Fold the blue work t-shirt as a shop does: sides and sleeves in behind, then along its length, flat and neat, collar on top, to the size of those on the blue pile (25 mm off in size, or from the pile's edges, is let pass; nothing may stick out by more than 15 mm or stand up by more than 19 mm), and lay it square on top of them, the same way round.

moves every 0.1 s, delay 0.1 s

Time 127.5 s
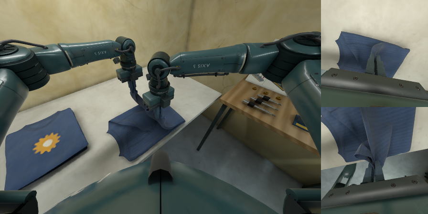C546 R505591326497600497577504564007e578526311 L472590368497600498577504564004e425530311 E500546

R512500510 L512500510 B490512500
R512500510 L511500510 B490512500
R512500510 L512500510 B490512500
R512499510 L512500510 B490512500
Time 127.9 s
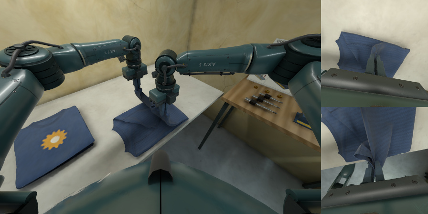C546 R511591331497600497577504564007e583527311 L478590373497600498577504564004e434532314 E500546

R511499510 L511500509 B491511500
R510500509 L510500509 B491510500
R510500508 L510500509 B492510500
R509500507 L509500508 B492509500
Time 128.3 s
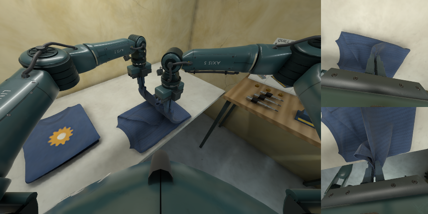C546 R515591335497600497577504564007e586527309 L482590376497600498577504564004e442533314 E500546

R507500507 L507500507 B493508500
R507500506 L507500505 B494507500
R506500505 L506500504 B496505500
R504500503 L504500504 B497504500
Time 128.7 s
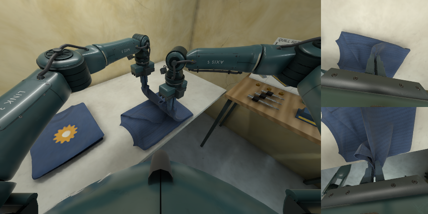C546 R518591337497600497577504564007e587527309 L485590379497600498577503564004e449534315 E500546

R503500502 L503500503 B498503500
R501500501
hold
hold
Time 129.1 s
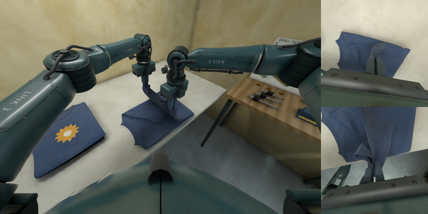C546 R519591338497600497577504564007e588527308 L486590379497600498577503564004e451534314 E500546

hold
hold
R500500500 L500500500
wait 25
R499501499 L498502499
R497503497501500499500 L496504497501500499500
R495506496502500498500 L493506495502500498500
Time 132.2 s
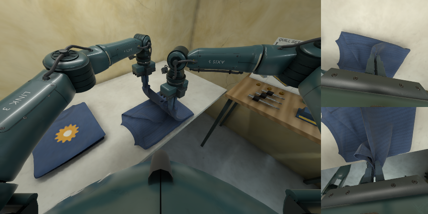C546 R518592338498600497577503564007e587528309 L485591379497600498577503564004e448534314 E500546

R493508495502499498500 L491507493502500497500
R492510493502499497500 L490509492502499497500
R491512492503500497500 L489511491503499497500
R490512492503500497500 L487513490503500497500
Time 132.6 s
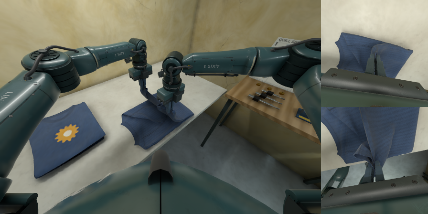C546 R515595335502600501576498564007e583528310 L481595376501600502576498565004e434534313 E500546

R490512492503499496500 L487513489503500496500
R491513492504499496500 L488513490503499496500
R490513491504499496500 L488513490503499496500
R490513491503500496500 L488513490504500496500
